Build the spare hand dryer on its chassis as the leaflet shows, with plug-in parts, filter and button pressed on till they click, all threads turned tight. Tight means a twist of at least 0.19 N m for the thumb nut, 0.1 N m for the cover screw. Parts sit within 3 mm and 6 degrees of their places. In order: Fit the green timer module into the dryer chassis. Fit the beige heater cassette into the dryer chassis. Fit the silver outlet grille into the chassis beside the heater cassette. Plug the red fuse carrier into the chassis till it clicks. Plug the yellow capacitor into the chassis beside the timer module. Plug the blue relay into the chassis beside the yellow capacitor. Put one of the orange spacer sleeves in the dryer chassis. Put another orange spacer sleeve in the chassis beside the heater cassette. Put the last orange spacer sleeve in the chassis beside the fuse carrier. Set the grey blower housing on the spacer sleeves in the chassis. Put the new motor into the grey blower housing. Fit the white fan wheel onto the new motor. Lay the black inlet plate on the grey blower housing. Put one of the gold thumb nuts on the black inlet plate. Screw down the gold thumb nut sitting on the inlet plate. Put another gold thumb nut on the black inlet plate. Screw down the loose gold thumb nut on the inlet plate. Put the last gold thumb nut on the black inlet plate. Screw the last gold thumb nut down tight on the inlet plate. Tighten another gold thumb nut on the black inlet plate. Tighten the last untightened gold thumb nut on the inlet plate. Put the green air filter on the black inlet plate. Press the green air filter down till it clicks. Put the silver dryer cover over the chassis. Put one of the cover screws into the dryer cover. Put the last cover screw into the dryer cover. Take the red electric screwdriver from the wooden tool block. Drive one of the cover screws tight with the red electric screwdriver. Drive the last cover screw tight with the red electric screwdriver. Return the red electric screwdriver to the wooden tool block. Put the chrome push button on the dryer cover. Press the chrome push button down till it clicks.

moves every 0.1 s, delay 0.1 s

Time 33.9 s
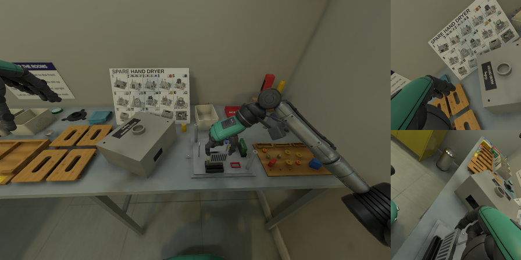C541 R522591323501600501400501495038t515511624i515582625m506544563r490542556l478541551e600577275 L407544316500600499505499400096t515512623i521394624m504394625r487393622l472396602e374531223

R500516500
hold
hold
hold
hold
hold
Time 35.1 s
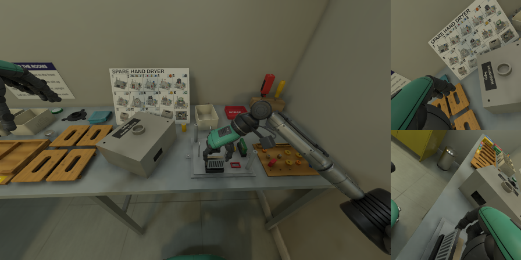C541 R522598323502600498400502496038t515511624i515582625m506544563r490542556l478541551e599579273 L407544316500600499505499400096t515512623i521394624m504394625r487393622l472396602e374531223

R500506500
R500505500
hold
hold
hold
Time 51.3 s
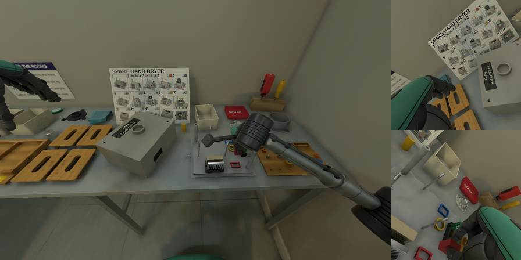C541 R542590333527596505502494600002t513535623i516558627m507545562r490543556l478541551e602576274 L407544316500600499505499400096t515512623i521394624m504394625r487393622l472396602e374531223

R478477534504502499500
R475500537504502499500
R479526531503502499500
R486545521503501500500
R492554511e499516489
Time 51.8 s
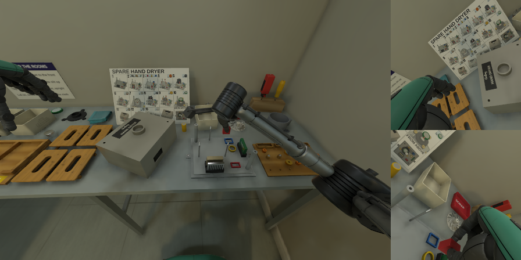C541 R531583349529595509506489599002t513535623i516558627m507545562r490543556l478541551e587573286 L407544316500600499505499400096t515512623i521394624m504394625r487393622l472396602e375531223

R496553505e502514488
R499543502501501500500e502512489
R500530500e502509492
R499516500
R500505500i503484495
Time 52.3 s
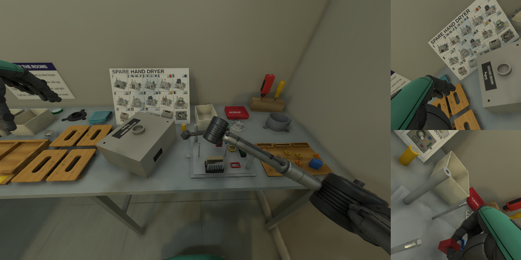C541 R529606353529595511507487599002t513535623i516558627m507545562r490543556l478541551e586580282 L407544316500600499505499400096t515512623i521394624m504394625r487393622l472396602e374531223

hold
Rt503518493i503484494
R500500499500499501500
R500501499
R501502499500498501500
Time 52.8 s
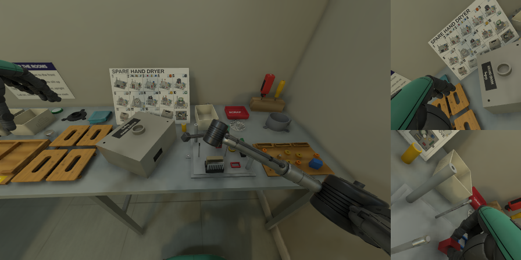C541 R529607353529595511506487599001t513536623i517559627m507545562r490543556l478541551e587581281 L407544316500600499505499400096t515512623i521394624m504394625r487393622l472396602e374531223

R501503499500498502500
R500503499500498502500
R500504500
R500504500
R500503500
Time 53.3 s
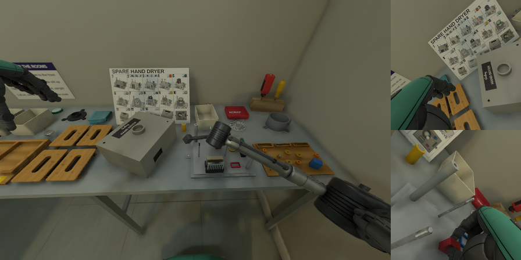C541 R529609352526596512504487599000t513537623i517559627m507545562r490543556l478541551e589581280 L407544316500600499505499400096t515512623i521394624m504394625r487393622l472396602e374531223

hold
hold
Lm500501500
Li498500500m500515500r500508501l500501501
Li496500500m500547485r500538496l502520507
Li495500500m501555465r502563471l505552498
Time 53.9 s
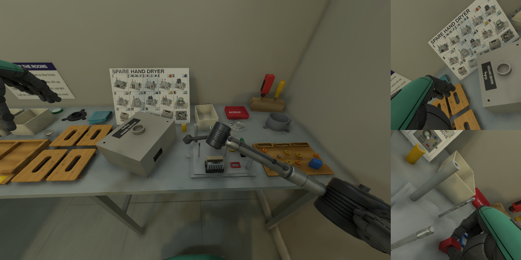C541 R529609353526596512504486599000t513537622i517559627m507545562r490543556l478541551e589581280 L407544316500600499505499400096t515512623i520394624m504404625r488399622l472397603e374531223

Rt504515495i501482494 Lm502542453r502554450l507562471
Li498500500m502518464r502526452l505541452
Lr501505473l502513464
Ll500499485
Lr500499497l501500498
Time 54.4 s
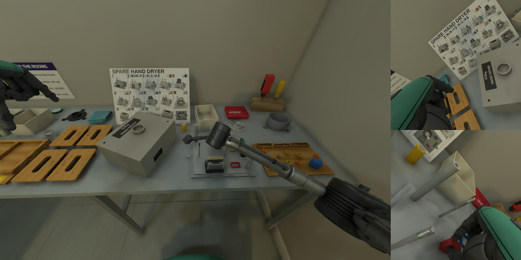C541 R528609352526596512504486599001t512536623i515559627m507545562r490543556l478541551e589581280 L407544316500600499505499400071t515512623i516395624m506457575r490460568l478461564e374531223

Rt503508498i502491498 L506502502500502500500t500495501i500505501r500499498l501500496
R501503500t500501500i500501500 L516505505500506499500t500489501i500511501
Rt500499500 L530511509500511498500t500488501i500511501l500500497
Rt500499500i499502500 L544516512500516497500t500487500i500512500
Rt500498500i499502500 L552519515500519497500t500488500i500513500
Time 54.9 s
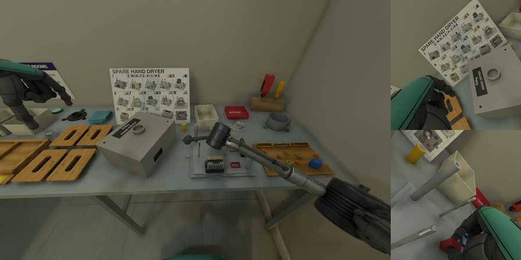C541 R529610352526596512504487599004t512534623i515561627m507545562r490543556l478541551e589581280 L419548320502600499489499401051t515499624i516408625m506457575r490459566l479461560e374533230

Rt501498500i500502500 L554520515499520497500t500487500i500513500
R501495500t502492500i500508498m500499504r500498504l500500502 L555520515499521497500t500493500i500506500
R500484500t502493501i500506499l500499503 L555520515499521496500t501475497i501523497m500500498r500500498l500499498
R500469500t502495501i500503499m500499508r500498507l501498506 L554520515499520496500t500498500i500503500m500499500r500501500l501500500e517518543
R501456499500499500500t502500501r500500504 L554521516499520497500t500496500i500505500e520517542
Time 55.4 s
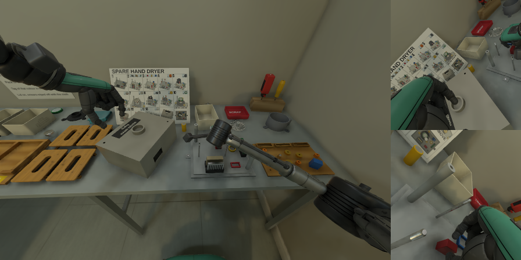C541 R529603352526596512504487599014t514527624i515568626m507543567r490541560l478540554e588580281 L449559328507600494453498412017t516476623i516431624m506457573r490460565l479461559e380544253

R510451497499499501500r500500504l500500503 L554521516499520497500t499508501i499491501m500500501r500500501l500500501
R526455495498500503500m500500502l500500502 L554522515499520497500
R540463492498500505500m500500502r500500502l500500502 L555522515498520497500t500503500
R548472489497499506500m500500502r500500502e539485480 L555522515498519497500
R552478489496499506500i500499500m500500502 L554523515498519497500
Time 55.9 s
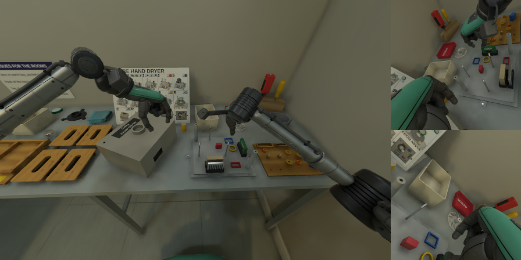C541 R541583349521597510503489599012t515528624i515567626m507543572r490541564l478540559e596574281 L475570335509599488426498433029t515484624i515422625m506457574r490460566l478461560e392552271

R554482489496500507500r500499501 L553524516498520498500
R555485488496500507500 L553525516498520498500
R556487488497500507500 L553525516498519498500
R556489488497500506500 L553526516497519498500
R554491488496500506500 L552528515497519499500
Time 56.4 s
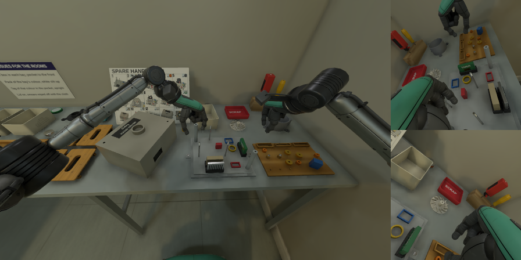C541 R570575343508600504504496600012t515528624i515566626m507543574r490540566l479540559e617565263 L504583344507598480407499464030t515484624i515422625m506457574r490460566l478461560e417558288

R545493491497500506500 L548529514498517499500
R531495494498500504500e516473471 L543530513498515499500
R520496495499500502500 L536529511499513499500e559485505
R510498498499500501500 L525527508499509500500e547485500
L513521506500504500500e532490499
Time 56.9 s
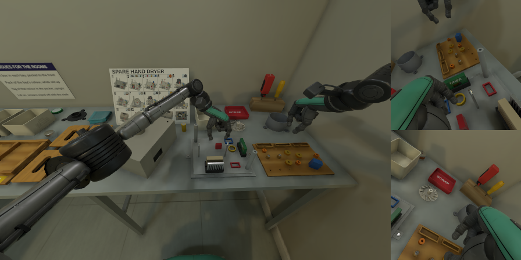C541 R588572339501600500503500600012t515528624i515566626m507543574r490540566l479540559e628551246 L527599350501596474400499493030t515484624i515422625m506457574r490460566l478461560e451556296

R499500500 L505512503
hold
L499500500
hold
L500502501t500496500i500503500
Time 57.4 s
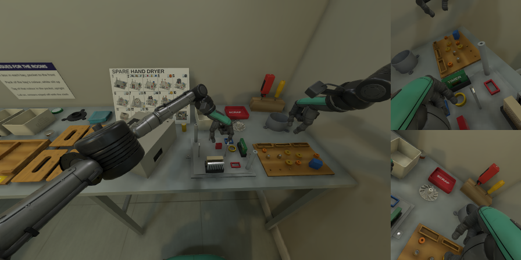C541 R588572339500600499503501600012t515528624i515566626m507543574r490540566l479540559e628550245 L529604351500596473400499495030t515484624i515422625m506457574r490460566l478461560e460553296

L498510503500499500500t500494500i500505500
L497516503500498500500e501501500
L497517502t500496500i500504500e501501500
L497513502t500496500i500504500e502501499
L500507500i500504500e502501499
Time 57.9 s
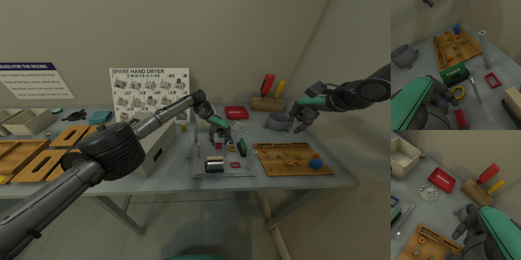C541 R588572339500600499503501600012t515528624i515566626m507543574r490540566l479540559e628550245 L528610352501596474400499493021t515478624i515427625m506457574r490460566l478461560e461553295

L500502500t500496500i500504500
Lt500496500i500504500
Lt500496500i500504500
Lt500496500i500504500
Lt500499500i500501500
Lt500493498i501507498m500500498r500500499l501500499
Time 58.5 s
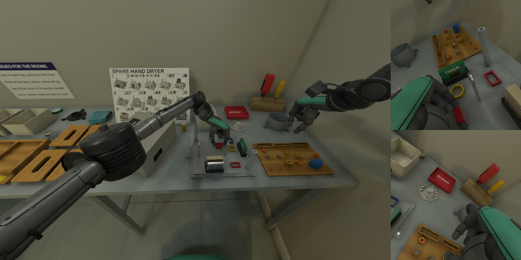C541 R588572339500600499503501600012t515528624i515566626m507543574r490540566l479540559e628550245 L528611352501596474400499493013t515473625i515432626m506457574r490460566l478461560e461553295

Lt501486496i502514496m500500497r500500497l501500497
Lt501483495i502516495m500500497
Lm500500497r500500497l501500497
Li502516495m500500497r500500497l501500498
Lm500500497l500500498
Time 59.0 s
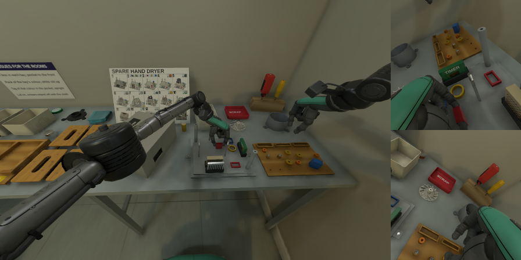C541 R588572339500600499503501600012t515528624i515566626m507543574r490540566l479540559e628550245 L528611352501596474400499493011t515471624i515434625m506457570r490460562l479461556e461553295

Lm500500497r500500497l500500498
hold
L500497500m500500497r500499497l500499498
L500487500
L500474499m500500497r500499498l500499498e488488504
L501460496e482478507
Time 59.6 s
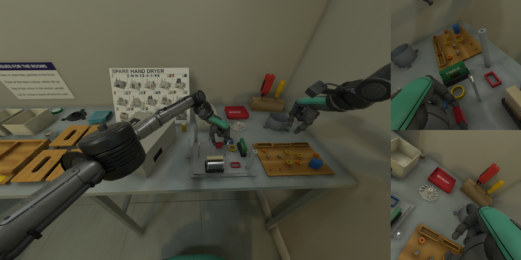C541 R588572339500600499503501600012t515528624i515566626m507543574r490540566l479540559e628550245 L528607352501596474400499493011t515471624i515434625m507457565r490459558l478460553e459551296

L503450492
L507445487m500499499r499499499l500499499
L512449480500501500500
L518466469
L522488461500501500500r500498499
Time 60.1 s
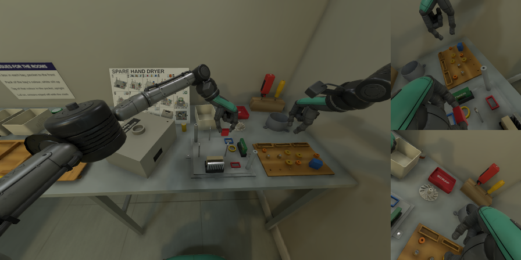C541 R588572339500600499503501600012t515528624i515566626m507543574r490540566l479540559e628550245 L531584347501597474400499493011t515471624i515434625m507456563r490458556l478459551e452542298

L522515462499501500500
L518537469
L512550480499501499500e499523497
L507550489
L503540495
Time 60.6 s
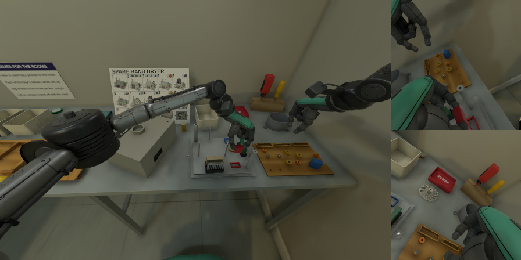C541 R588572339500600499503501600012t515528624i515566626m507543574r490540566l479540559e628550245 L541597330500596474400499495012t515471624i515434625m507456563r490457556l478458551e448551297

L501528498
L500514500
hold
hold
hold
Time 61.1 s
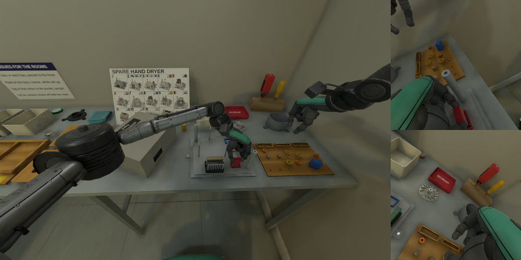C541 R588572339500600499503501600012t515528624i515566626m507543574r490540566l479540559e628550245 L542607329501596474400499495012t515471624i515434625m507456563r490457556l478458551e449555296

hold
hold
L500498500
hold
L500499500
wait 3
L500500499500500499500
L500503499
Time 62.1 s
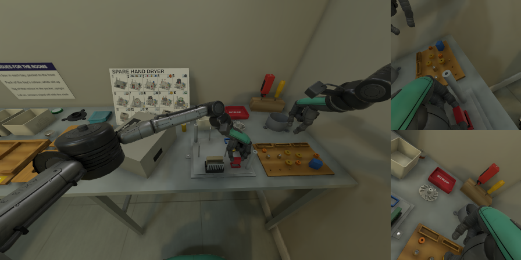C541 R588572339500600499503501600012t515528624i515566626m507543574r490540566l479540559e628550245 L542607329501596474400499495012t515471624i515434625m507456563r490457556l478458551e448555296

L499507499
L500508500
L500506500
L500503500
hold
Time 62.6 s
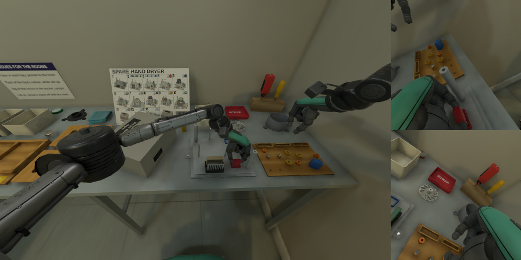C541 R588572339500600499503501600012t515528624i515566626m507543574r490540566l479540559e628550245 L542609329502596474400500495012t515471624i515434625m507456563r490457556l478458551e449556296

hold
hold
hold
L499501500t503473490i505527490m500500501r500501501
L499502500t505459480i508539480
L499505501t505457478i506542477
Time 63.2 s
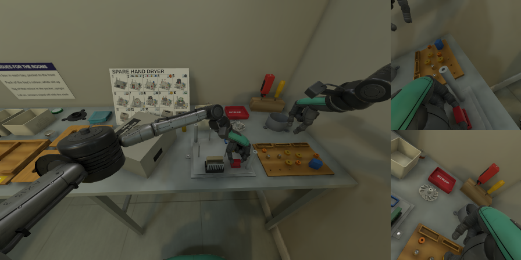C541 R588572339500600499503501600012t515528624i515566626m507543574r490540566l479540559e628550245 L542609329502596474400500495011t515471624i517434625m507456563r490457556l478458551e449556296

L498509501m500499499r500499500
L497512501t506458478r500499499
L497514502i507543476
L497516502t506460479
L497518502
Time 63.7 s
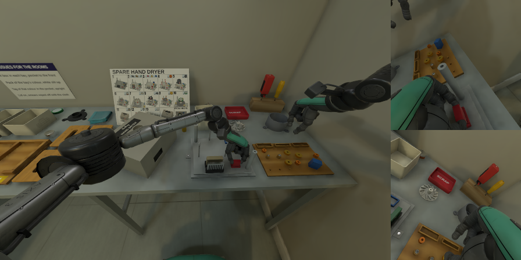C541 R588572340501600500503500600012t515528624i515566626m507543574r490540566l479540559e628550246 L542612330502596474400501495009t516468623i516432625m507455563r490457556l478458551e449558296

hold
L498514501
hold
R501501502
hold
hold
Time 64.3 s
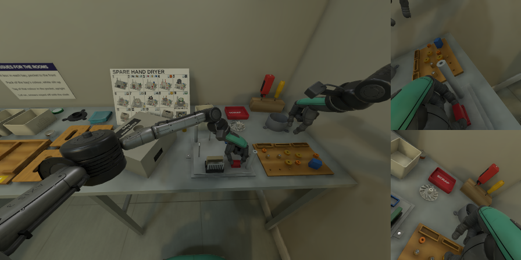C541 R588572340501600500503500600012t515528624i515566626m507543574r490540566l479540559e629550246 L542612330503596474400502495009t517467623i516432625m507455563r490457556l478458551e449559296

R491502507500499500500t500495500i500505500 L500507500t502479492i503525492e499498501
R478504513500498500500t500489500i500510500 L501501499t501500500i500501500e499495502
R463506521500496500500t500490500 L501501499t500501500i500499500
R452507525500495500500 Li499498500
R445507526500495500500 Lt500500499i500498500
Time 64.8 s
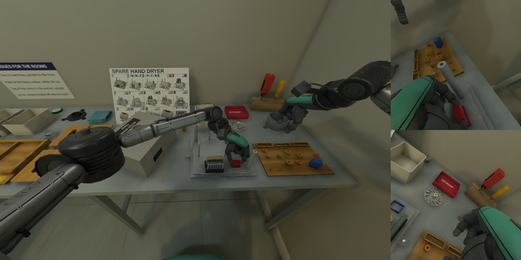C541 R576574345500600499499501600026t515519624i515575626m507543574r490540566l479540559e620561260 L541612329502596474400500495013t517471623i517430625m507455563r490457556l478458551e448557296

R444508525501495500500 L500497499t500501500i500497500
R445509526501494500500 L500487499t500510500i500493500m500501504r500502503l500501503
R446510526500494500500 L499475500t499512501i499494500m500502507r500503504
R446511526501495500500 L493463499501499500500t499509501i499497500m500502507r500502506l501502506
R446512526501495501500 L484457498t499503501i499501500m500500506r500501503
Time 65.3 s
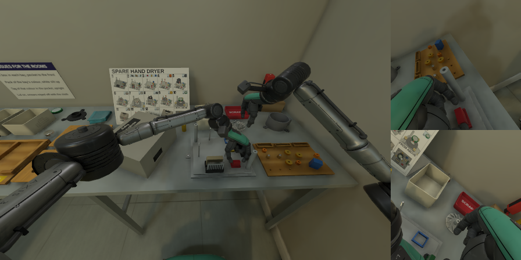C541 R546579359501600499489501599027t515517624i515576626m507543574r490540566l479540559e599569281 L541605329502597474400500495025t516480624i516423625m507456568r490459559l478459554e446553297

R446512526501495501500 L466463497502498500500i499502500m500500505r500500502l500500503e462482501
R446513526501495500500 L450475495502497500500r500500502l500500502e447486495
R446515526501495500500 L442483494502497500500t499500500e442492488
R446516526500495501500 L441487495503497500500r500500502e444494483
R448518526501495501500 L441488495503497501500r500500502l501500501e447495479
